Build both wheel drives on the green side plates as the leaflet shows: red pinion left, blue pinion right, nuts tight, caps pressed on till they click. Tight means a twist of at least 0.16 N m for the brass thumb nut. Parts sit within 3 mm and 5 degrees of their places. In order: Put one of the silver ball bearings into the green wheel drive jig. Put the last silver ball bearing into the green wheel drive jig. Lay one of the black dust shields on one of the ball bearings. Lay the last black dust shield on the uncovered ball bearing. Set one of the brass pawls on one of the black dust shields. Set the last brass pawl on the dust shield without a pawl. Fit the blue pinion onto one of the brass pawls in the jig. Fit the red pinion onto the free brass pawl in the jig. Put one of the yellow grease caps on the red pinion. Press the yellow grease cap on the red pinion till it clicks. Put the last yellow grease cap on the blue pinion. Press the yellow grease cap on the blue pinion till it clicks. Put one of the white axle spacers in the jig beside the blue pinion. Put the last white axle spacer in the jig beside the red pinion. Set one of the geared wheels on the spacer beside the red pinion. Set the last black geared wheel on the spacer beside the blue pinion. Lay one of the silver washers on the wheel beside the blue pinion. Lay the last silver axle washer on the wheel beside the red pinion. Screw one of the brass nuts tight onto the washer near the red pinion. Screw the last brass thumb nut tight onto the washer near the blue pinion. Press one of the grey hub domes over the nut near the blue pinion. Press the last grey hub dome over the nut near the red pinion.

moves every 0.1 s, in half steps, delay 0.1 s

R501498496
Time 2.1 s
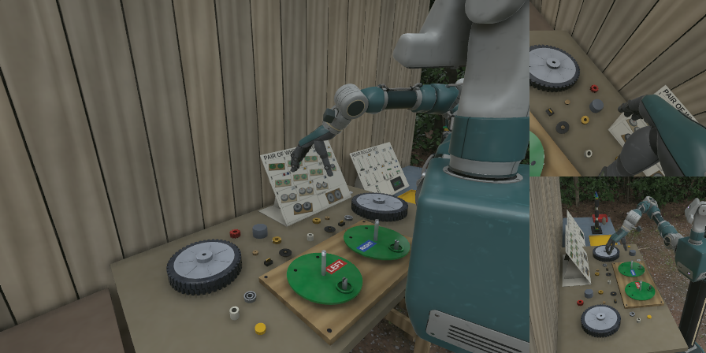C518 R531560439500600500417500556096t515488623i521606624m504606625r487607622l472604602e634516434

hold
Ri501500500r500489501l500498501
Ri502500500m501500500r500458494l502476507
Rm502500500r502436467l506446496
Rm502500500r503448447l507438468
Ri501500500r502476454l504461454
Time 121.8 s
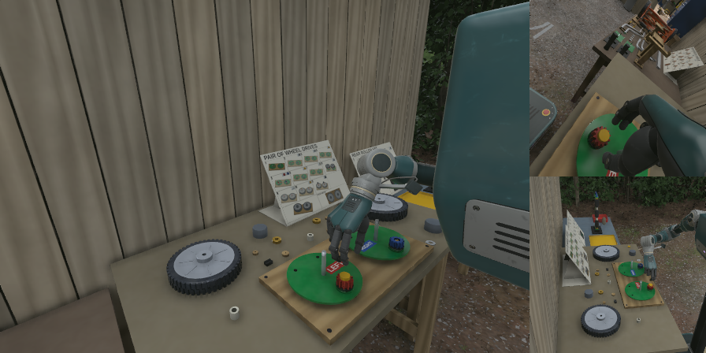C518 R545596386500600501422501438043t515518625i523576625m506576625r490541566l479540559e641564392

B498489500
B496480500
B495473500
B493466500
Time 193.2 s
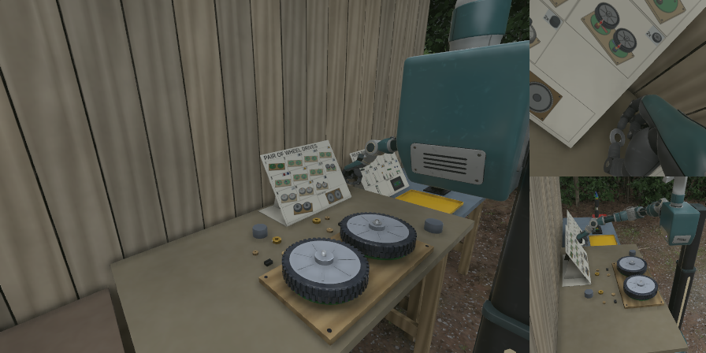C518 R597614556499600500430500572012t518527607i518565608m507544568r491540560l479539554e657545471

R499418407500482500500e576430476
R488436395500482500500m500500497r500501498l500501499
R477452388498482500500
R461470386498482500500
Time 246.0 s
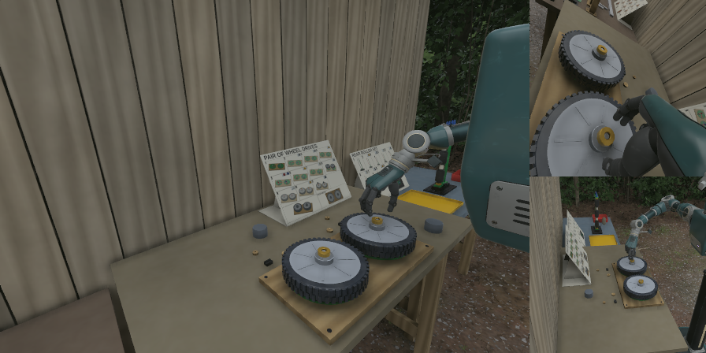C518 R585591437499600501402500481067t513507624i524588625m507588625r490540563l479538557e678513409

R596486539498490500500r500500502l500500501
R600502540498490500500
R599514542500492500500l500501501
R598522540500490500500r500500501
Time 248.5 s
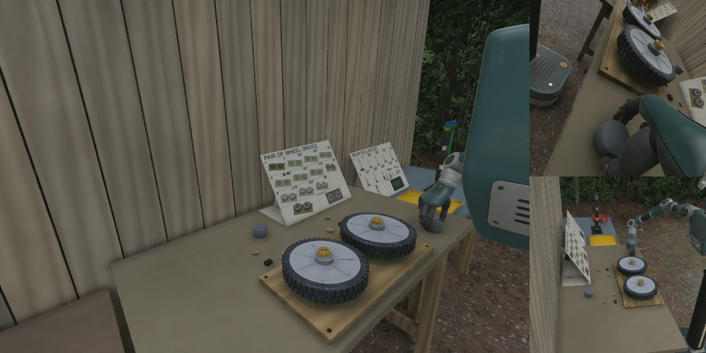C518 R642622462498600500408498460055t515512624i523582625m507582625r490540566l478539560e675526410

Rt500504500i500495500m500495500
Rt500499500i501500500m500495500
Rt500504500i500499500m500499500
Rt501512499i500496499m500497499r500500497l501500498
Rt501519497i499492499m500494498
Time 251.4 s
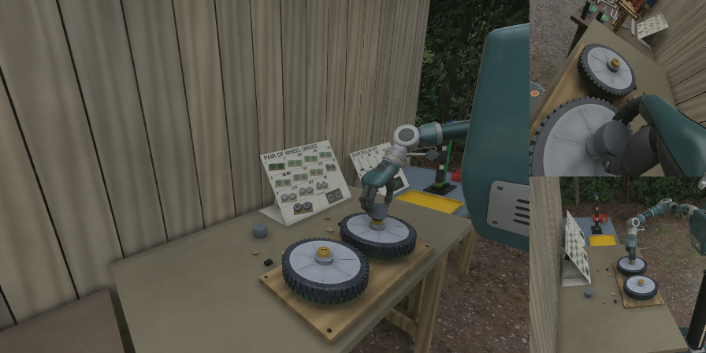C518 R580590435500600500409500460050t514515624i524579625m506579625r490542556l478542551e673525413

hold
R501510496t502522497i499488499m500489498r500501500
R501520496t503535491i498481497m500482495l501499501
R501528496t504542487i498478496m500479494l501500500
R500526498t504543486i498477495m500478494
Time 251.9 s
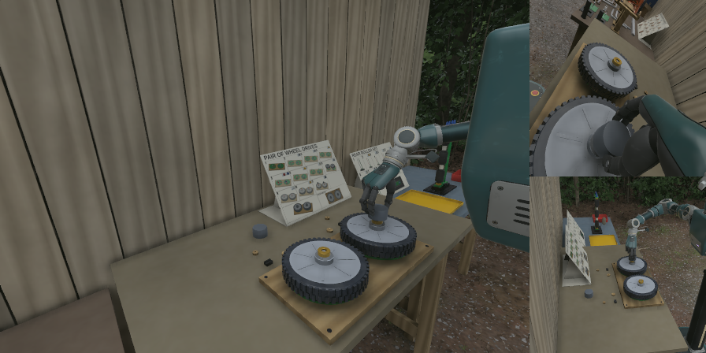C518 R581593435500600500409500460049t514515624i524578625m506578625r490543556l478542551e673526413

R501522496
R501518496t505543485
R499518496m499479493
R498522498
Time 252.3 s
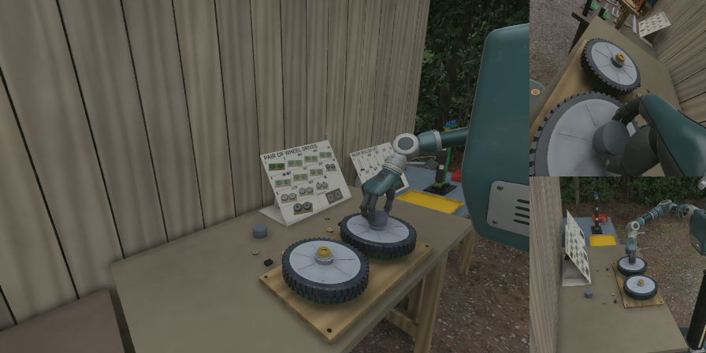C518 R581597434500600500409500460048t514515624i524578625m507578625r490543556l478542551e672527413

R500524498
R500526498
R501526496
R501534496
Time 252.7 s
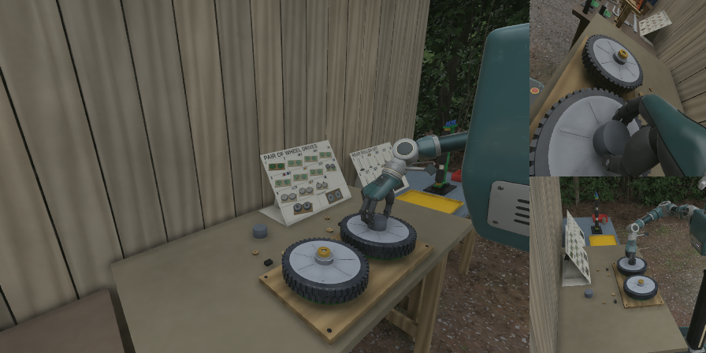C518 R580601435499600500408499460048t514515624i524578625m506578625r490543556l478542551e672530413

R503534496
hold
hold
R505514497t502524496i499489499m500490498
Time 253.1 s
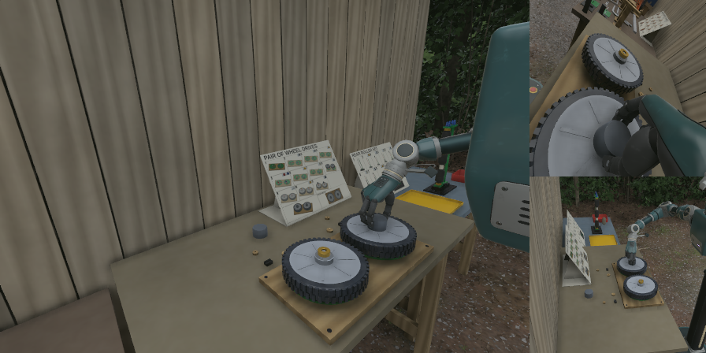C518 R580602435498600501408499460048t514514624i524577625m506577624r490543556l478542551e671530413

R502502498t501500500i500499500m500499500
R502500498t500499500i500501500m500501500
Rt500498500i500501500
Rt500499500i500501500m500501500
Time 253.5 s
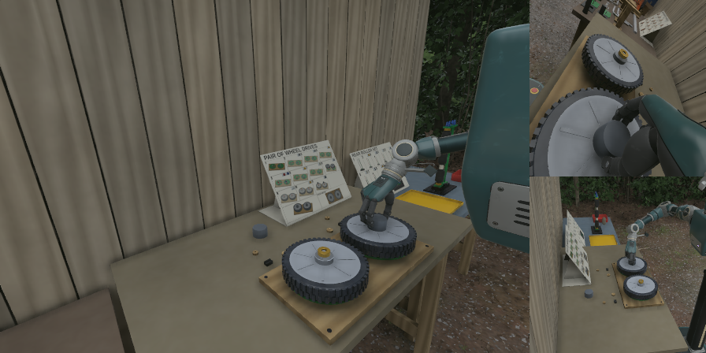C518 R580601435499600500409499460051t514512624i524579625m506578624r490543556l478542551e672530413

R501496496t500498500i500502500m500501500
R501480496500506500500t500493500i500508500m500508501r500499502l500498502
R499462496500510500500t501490500i499514500m500515501r500497504l500499503
R492452499500516500500t501492500i500510500r500498506l501498506
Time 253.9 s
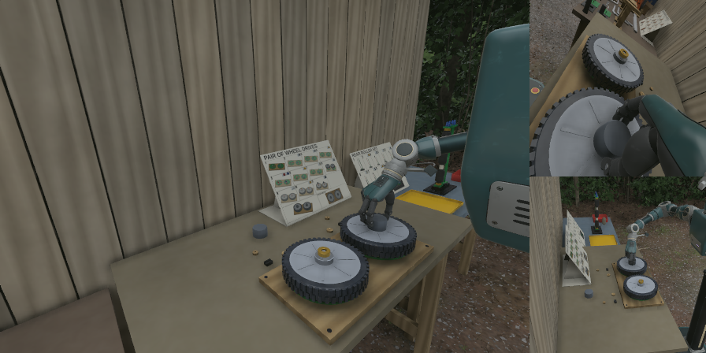C518 R581601435499600500408499461057t514510624i524582625m506582625r490543557l478542551e672529413

R481452504500518500500t501497500i500503500m500505500r500499504l500499505
R454462512500520500500m500498500r500500503l500500503
R427474520500520500500r500500502l500500502
R403484529500520500500r500500502
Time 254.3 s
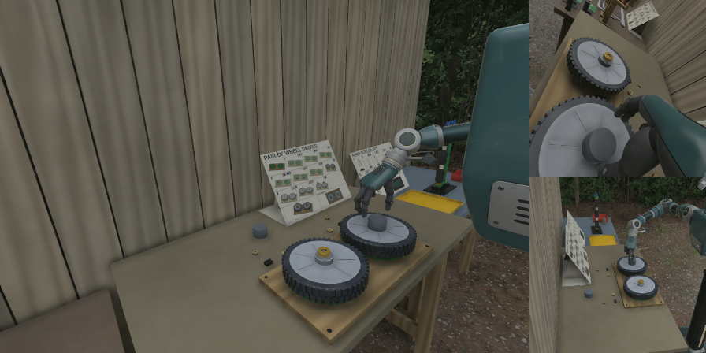C518 R575591436500600500404500474074t515503624i524591625m506592625r490540563l478540557e670530415

R393492532500520500500r500500502
R388496533502520500500r500500502l500500501
R391500532502520500500r500500502
R393504532502520500500l501499501e405540531
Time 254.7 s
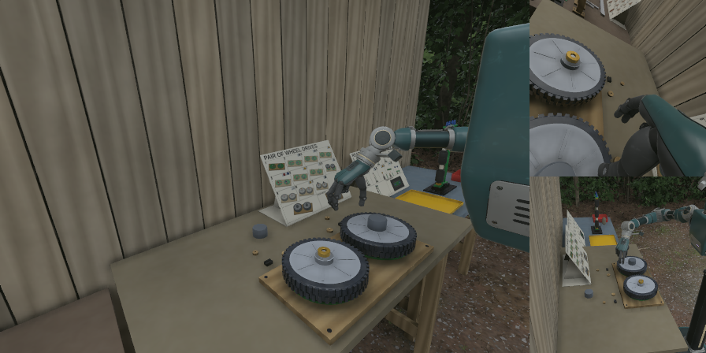C518 R557590442500600500401500485073t515503624i524591625m506591625r490540565l478540558e657541420

R393508532502520500500e401534527
R390510533502520500500
R391512532502520500500
R393516532502520500500
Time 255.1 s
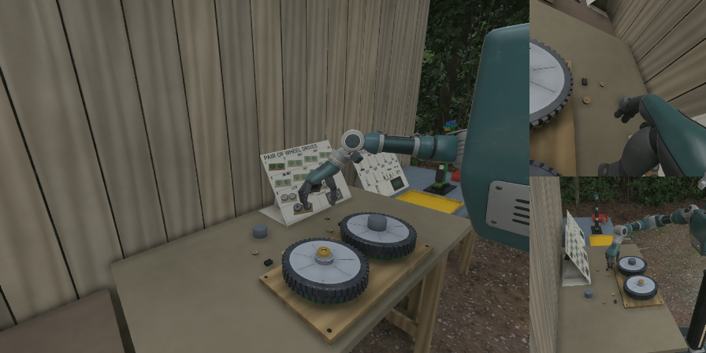C518 R535591450500600500400500500073t515503624i524591625m506591625r490540566l479539560e637549426

R395520532502520502500
R395524532502520502500
R395528532502520502500
R397534530502520500500
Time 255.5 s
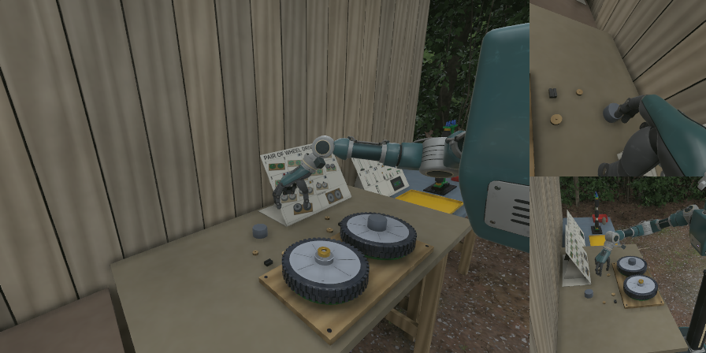C518 R513594457500600500401500513073t515503624i524591625m506591625r490540566l479539560e615553427

R401542531502520500500
R411552528502520500500
R424560522502520500500
R452558514502518500500
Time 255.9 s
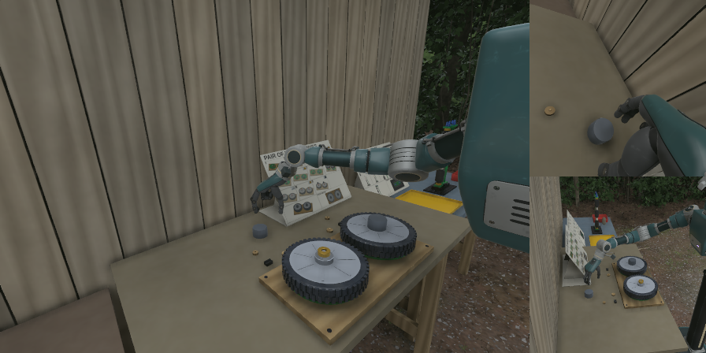C518 R491604464500600499404501528073t515503624i524591625m506591625r490540566l479539560e587553422

R477546507502514502500
R497528504502510502500
hold
hold
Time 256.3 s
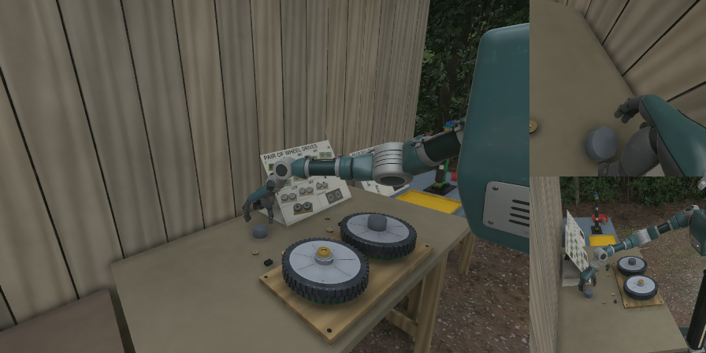C518 R486611465500600500407500536073t515503624i524591625m506591625r490540566l479539560e582554419

R501500496
hold
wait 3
R503498496
hold
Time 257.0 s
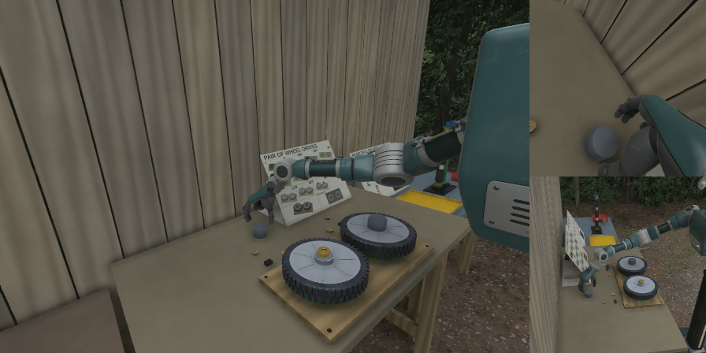C518 R486612465499600500407499537073t515503624i524591625m506591625r490540566l479539560e582554419

hold
hold
R499516496t500504500i500497500m500497500
R499534494t500507500i500495500m500495500
R501542494i500495500
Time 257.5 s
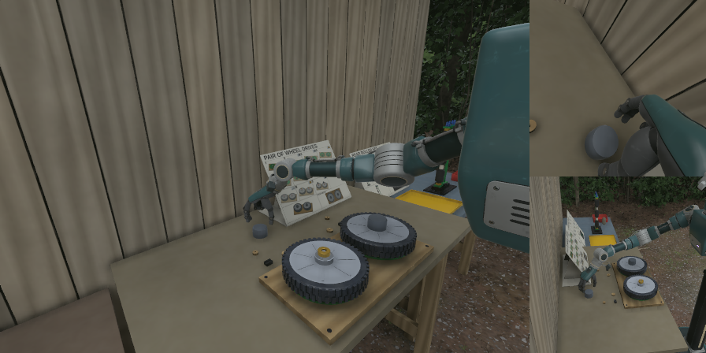C518 R486614465500600500407500537070t515505624i524589625m506589625r490540566l479539560e581555418

R501534496t500506500i500495500m501495500
R501522496t500505500i500495500m501495500
R501510494t500505500i500495500m500495500
Rt500504500i500495500m500495500
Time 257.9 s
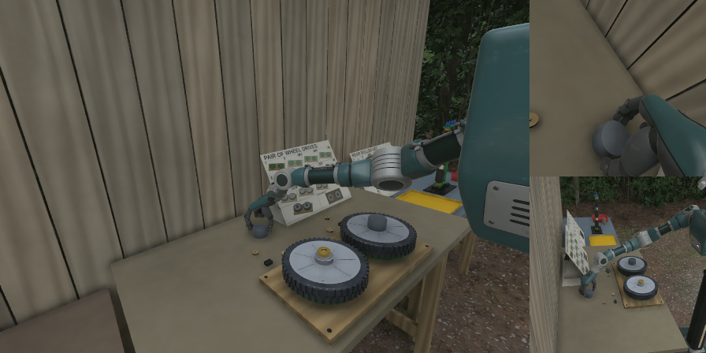C518 R486620465500600500407500537058t515511624i524584625m507584625r490540566l479539560e579556416

R500498498t500504500i500495500m500495500
Rt500499500i500495500m500499500
Rt500506500i500498500m500498499r500500499
Rt501513499i499496500m500495499r500500497l500500498
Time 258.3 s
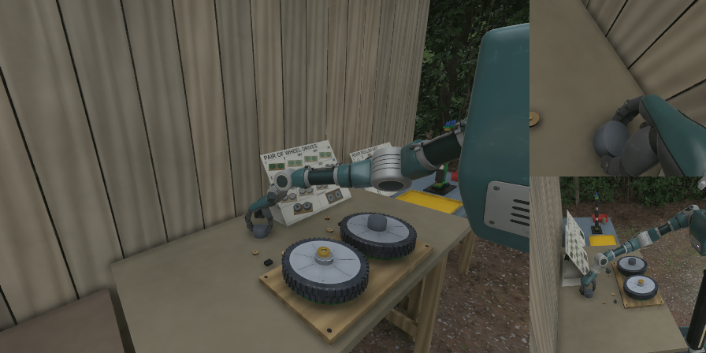C518 R486620465499600500407499537052t515512624i524579626m506580626r490540566l479539560e579556416

Rt501520497i499494499m500492498
Rt501518497i499493499r500500497l501500497
R503494496t501518497i499490499m500490498r500500497l501501497
R503480494500496500500r500500497
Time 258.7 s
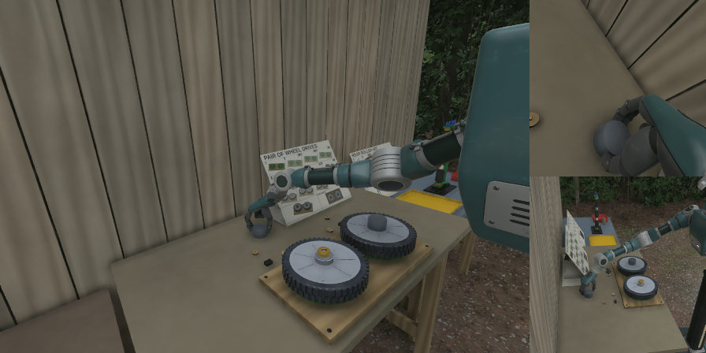C518 R486620465499600500407499537050t515515624i524580625m506580625r490540563l479539557e579556416

R503460492500490500500r500500497l500500498
R511436479500486500500r500500497l500500498e537488527
R521418465500486500500
R536418444500484500500r500501497l500501498
